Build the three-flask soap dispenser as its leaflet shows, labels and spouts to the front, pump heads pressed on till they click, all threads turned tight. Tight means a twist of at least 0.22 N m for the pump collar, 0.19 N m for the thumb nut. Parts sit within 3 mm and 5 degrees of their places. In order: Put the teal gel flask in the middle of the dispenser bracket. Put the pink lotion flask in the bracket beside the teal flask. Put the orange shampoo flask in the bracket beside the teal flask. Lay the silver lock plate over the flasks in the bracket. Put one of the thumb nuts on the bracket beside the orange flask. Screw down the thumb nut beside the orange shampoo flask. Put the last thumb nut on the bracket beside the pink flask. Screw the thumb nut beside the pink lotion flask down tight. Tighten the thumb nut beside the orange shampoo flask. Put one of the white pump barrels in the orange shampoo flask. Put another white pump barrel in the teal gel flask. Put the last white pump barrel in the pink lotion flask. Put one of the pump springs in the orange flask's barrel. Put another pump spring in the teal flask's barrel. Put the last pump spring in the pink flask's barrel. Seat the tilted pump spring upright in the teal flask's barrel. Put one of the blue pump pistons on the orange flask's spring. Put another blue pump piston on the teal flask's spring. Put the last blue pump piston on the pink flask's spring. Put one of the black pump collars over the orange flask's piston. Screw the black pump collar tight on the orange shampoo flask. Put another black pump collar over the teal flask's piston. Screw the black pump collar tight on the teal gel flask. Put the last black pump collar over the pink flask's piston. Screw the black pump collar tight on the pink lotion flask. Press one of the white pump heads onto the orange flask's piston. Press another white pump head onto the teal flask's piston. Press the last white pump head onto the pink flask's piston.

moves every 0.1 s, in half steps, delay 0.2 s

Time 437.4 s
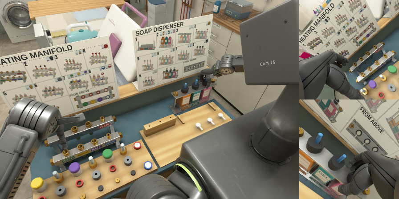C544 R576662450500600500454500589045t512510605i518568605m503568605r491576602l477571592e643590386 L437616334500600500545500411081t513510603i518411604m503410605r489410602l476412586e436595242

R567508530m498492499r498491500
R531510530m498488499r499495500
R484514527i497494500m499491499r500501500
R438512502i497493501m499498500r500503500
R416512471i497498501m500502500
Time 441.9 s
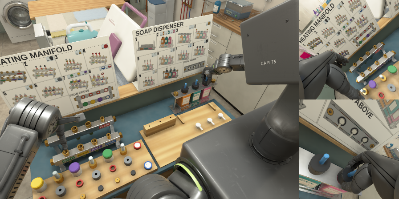C544 R580664457500600500481500598031t508518604i518561605m504563606r490555602l477557592e639591389 L437616334500600500545500411081t513510603i518411604m503410605r489410602l476412586e436595242

R504500497500510500500t511528490m499487496
R506500497500510500500
R506498497500510498500
R506498499500510498500t511527490
R504500499500512500500
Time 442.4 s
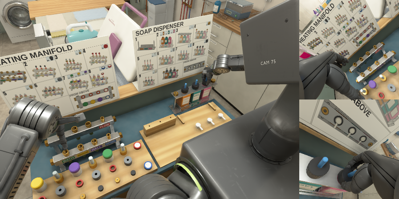C544 R580664457499600500490500600031t509519604i518561605m504563606r490555602l477557592e638591389 L437616334500600500545500411081t513510603i518411604m503410605r489410602l476412586e436595242

R506500497500512500500
R506500497500512500500t511527491
R506500497500510500500
R506498497498510500500
R506500497498512500500t512527491
